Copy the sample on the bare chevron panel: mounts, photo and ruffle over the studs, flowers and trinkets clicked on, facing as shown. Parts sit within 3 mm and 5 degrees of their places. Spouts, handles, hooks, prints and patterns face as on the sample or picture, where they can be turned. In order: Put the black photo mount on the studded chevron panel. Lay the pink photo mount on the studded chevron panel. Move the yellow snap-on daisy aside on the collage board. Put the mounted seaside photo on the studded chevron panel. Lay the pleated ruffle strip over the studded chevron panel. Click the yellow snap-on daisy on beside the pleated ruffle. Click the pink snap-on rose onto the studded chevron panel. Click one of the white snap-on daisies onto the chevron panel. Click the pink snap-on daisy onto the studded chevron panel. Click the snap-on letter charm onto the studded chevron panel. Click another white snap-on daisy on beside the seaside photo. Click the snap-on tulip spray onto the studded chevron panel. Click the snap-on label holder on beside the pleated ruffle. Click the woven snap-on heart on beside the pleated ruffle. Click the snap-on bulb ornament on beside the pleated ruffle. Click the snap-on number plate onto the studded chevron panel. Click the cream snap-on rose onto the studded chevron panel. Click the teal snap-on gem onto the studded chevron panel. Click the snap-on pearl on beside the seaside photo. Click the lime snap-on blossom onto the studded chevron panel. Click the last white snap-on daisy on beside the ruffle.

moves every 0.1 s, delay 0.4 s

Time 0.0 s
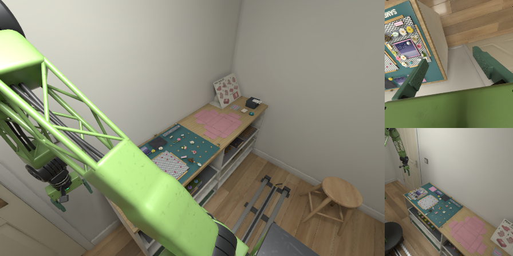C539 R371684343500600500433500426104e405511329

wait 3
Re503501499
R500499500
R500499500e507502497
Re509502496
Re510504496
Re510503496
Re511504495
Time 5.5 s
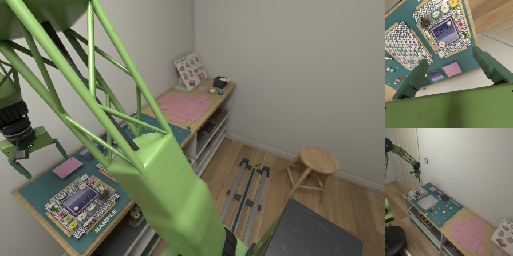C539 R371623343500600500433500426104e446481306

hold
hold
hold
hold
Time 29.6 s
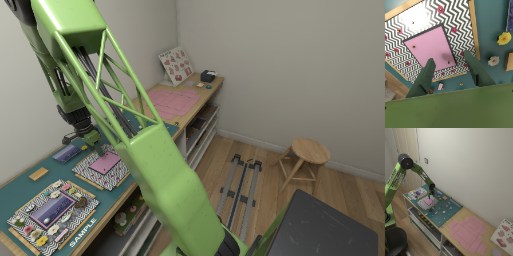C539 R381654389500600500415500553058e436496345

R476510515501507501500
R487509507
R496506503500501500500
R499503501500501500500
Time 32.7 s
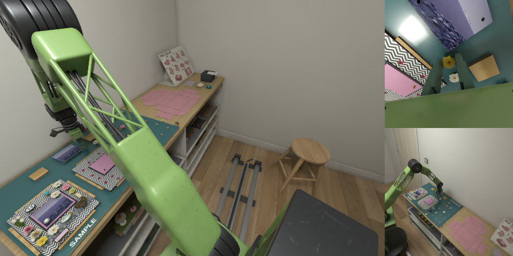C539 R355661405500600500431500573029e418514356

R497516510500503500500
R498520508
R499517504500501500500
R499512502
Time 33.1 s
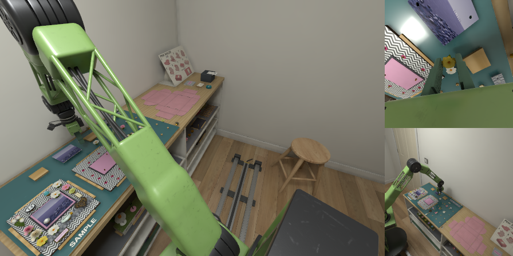C539 R355655408500600500434500575029e420512356

R499507501
R500506500
R500505500
R500504500
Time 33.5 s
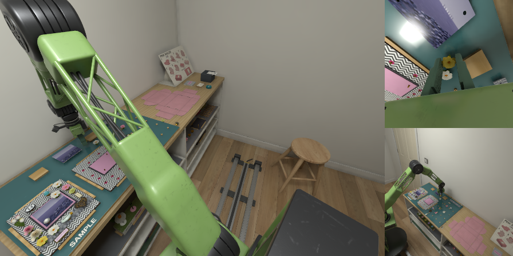C539 R354662411500600500436500577029e417517360

R500503500
R500501500500500500510
R500500500500500500507
hold
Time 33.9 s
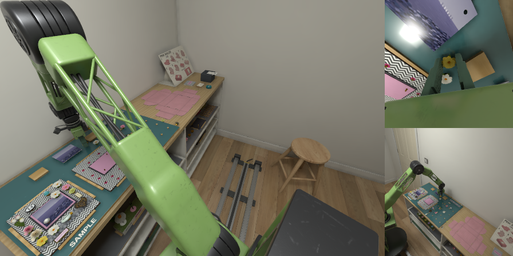C539 R354665411500600500436500577029e416518361

hold
hold
hold
R500495500
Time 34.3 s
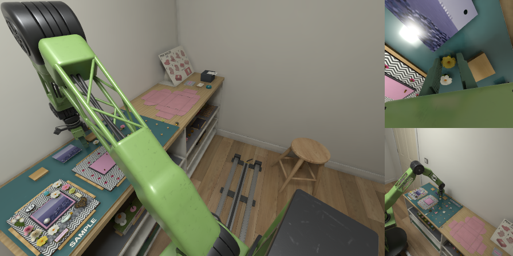C539 R354666411500600500436500577036e415519362

R499489499
R496479496500497500500
R490472491500493500540
R481475482500486500540
R473485475500480500540
R470495473500478500540
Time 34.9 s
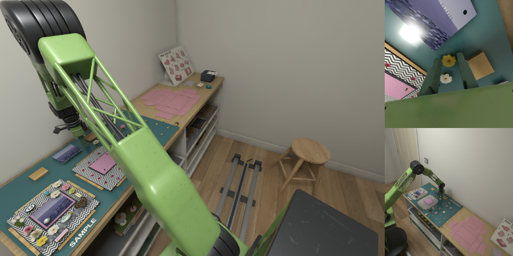C539 R354664411500600500436500577036e416518361

R473499474500479500540
R481504482500486500527
R489506491500493500500
R496504497500497501500
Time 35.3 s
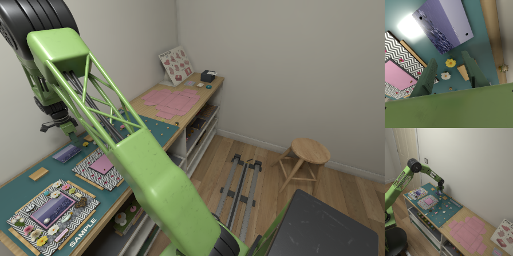C539 R348655406500600500425500566056e415514354

hold
R500501500
hold
hold
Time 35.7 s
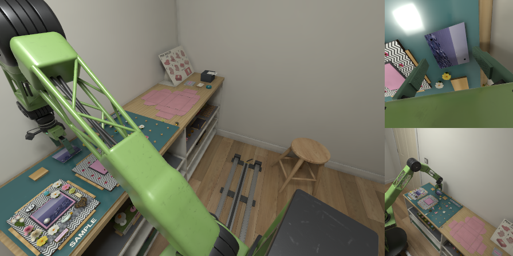C539 R338655396500600500411500545104e410516349

R500499500
hold
hold
R499507500500499500500
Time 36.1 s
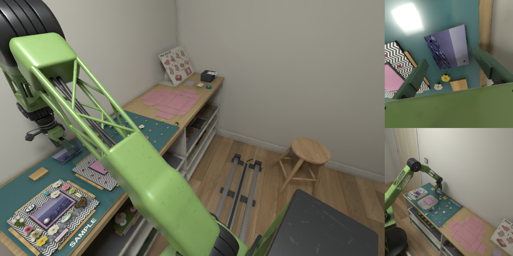C539 R337656396500600500410500544104e410516349

R499513500500498500500
R499516500
R500513500
R500510500
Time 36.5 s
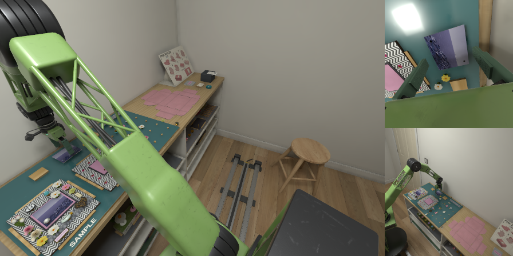C539 R337656396500600500410500544104e410516349

R500507500
R500503500
hold
R500500500500500500482
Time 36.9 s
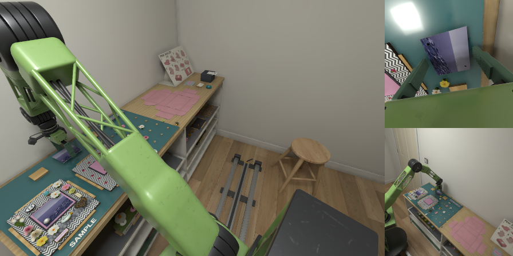C539 R337662396500600500409500543104e408519351

hold
hold
hold
hold
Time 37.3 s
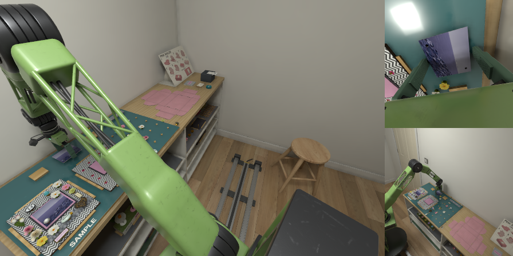C539 R337663396500600500410500543104e407520351

hold
R500500500500500500494
hold
hold
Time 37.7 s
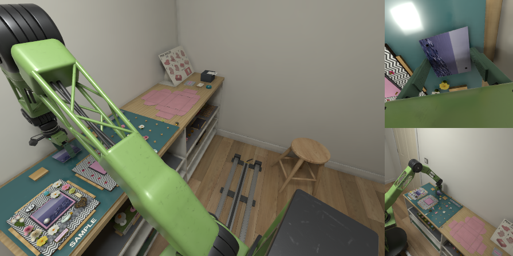C539 R337663396500600500410500543091e407520351

R502495500
R506488499
R518480495
R531477491
R545483488
R554493486
R559499485
R561499484
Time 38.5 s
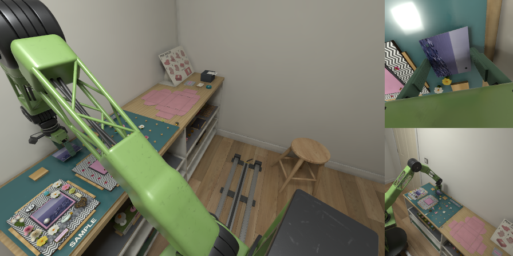C539 R340659395500600500410500543091e411516350

R560500484
R558500485
R552501486
R543503488
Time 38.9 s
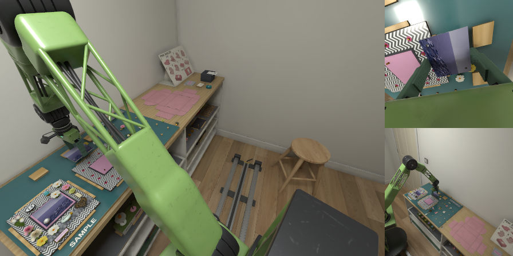C539 R362655390499600500410499543091e424504346

R527506493
R513507497
R505506499
hold
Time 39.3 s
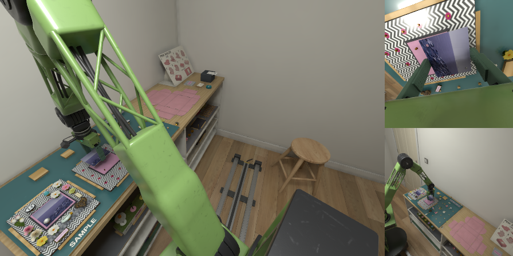C539 R386655383499600500410499543091e437495343

hold
hold
hold
R500504500
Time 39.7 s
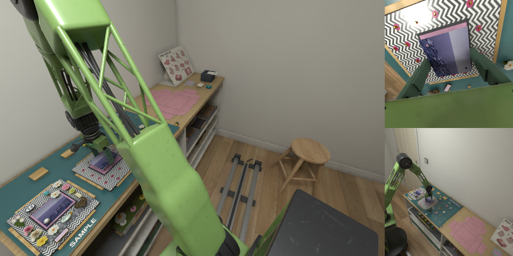C539 R394657381500600500409500543091e439494344

R500508500
R500509500
R500507499
R500505499
R500505500
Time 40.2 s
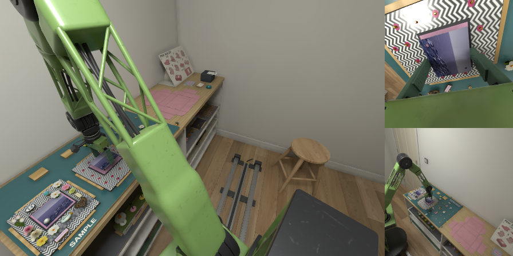C539 R394658381500600500410500543091e439494344

R500504500
R500503500
R500501500
hold
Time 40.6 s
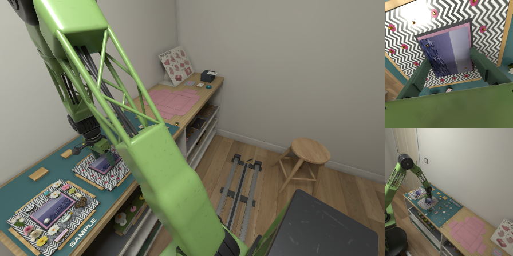C539 R394661381500600500409500543091e437496346

hold
hold
R500500500500500500510
R500500500500500500509
hold
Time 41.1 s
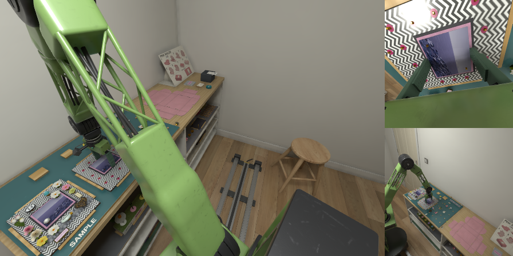C539 R394662381500600500410500543091e436497346

hold
hold
hold
R499495501
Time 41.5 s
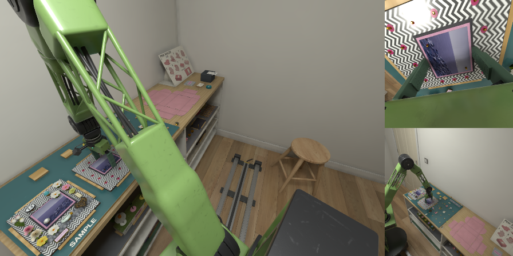C539 R394662381500600500410500543100e436497346

R498488504500500500460
R494481513500500500460
R488480524500500500460
R481487538500499500460
R476495548500499500460
R473500554500499500470
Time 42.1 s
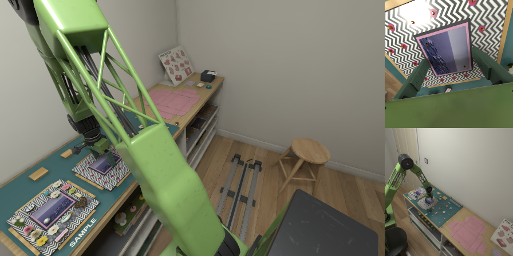C539 R394660382500600500410500543100e437496346

R472500555500499500500
R471501556500498500500
R472501556
R472500555501499500500
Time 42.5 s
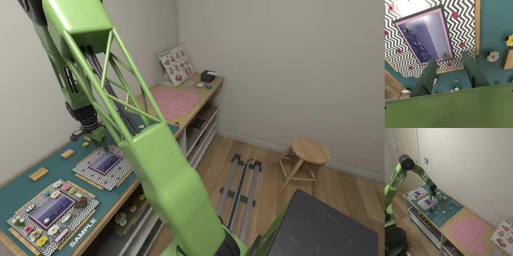C539 R387654396500600500409500542049e438498350

R472501555501499500500
R472501556501499501500
R472501555501498501500
R475503548
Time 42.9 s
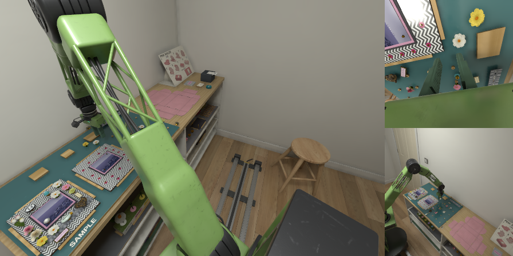C539 R374654420500600499408501540033e432508363

R480506540
R487507525
R493508513
R497506504
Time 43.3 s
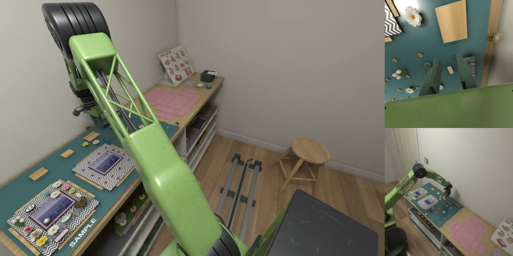C539 R362654443500600499408500538033e425521376

hold
R500501500
hold
hold
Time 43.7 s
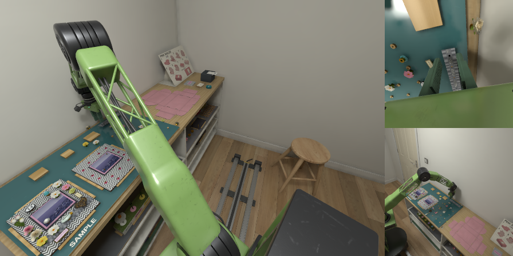C539 R356657455500600500407500538033e422531384

hold
R503498502
R507496507500500500514
R514497519500501500500
R519499530500503500500
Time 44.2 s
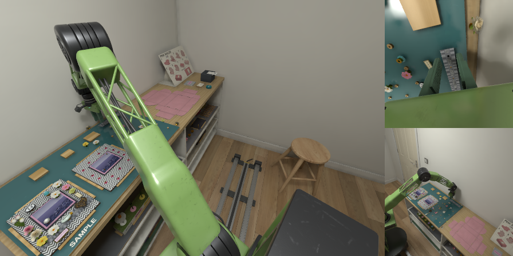C539 R356658456500600500407500538033e421531384

R520501537500504500500
R516501535500503500500
R509504526500502500500
R504506514
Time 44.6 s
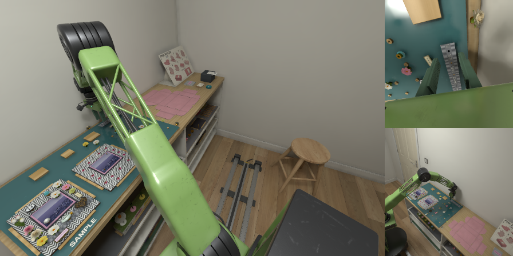C539 R359656460500600500408500538047e423531386

R501505506
hold
hold
hold
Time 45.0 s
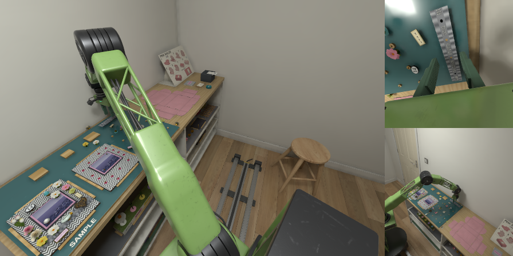C539 R366657473500600500409500542047e427537394

hold
R500507501
R500513501
R500516501
R500514500
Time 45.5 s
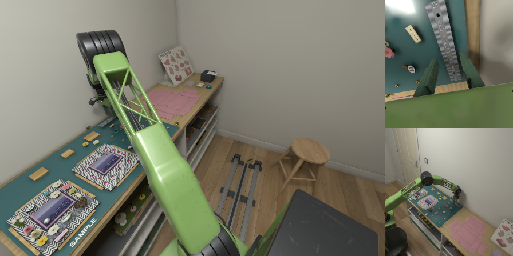C539 R366659475500600500409500542047e427538395

R500511500
R500507500
hold
hold
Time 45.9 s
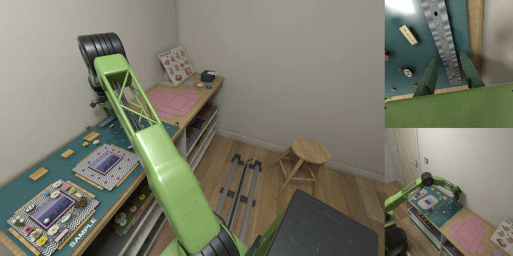C539 R366663475500600500409500542047e426540396

R500500500500501500481
hold
R500500500500500500500
hold
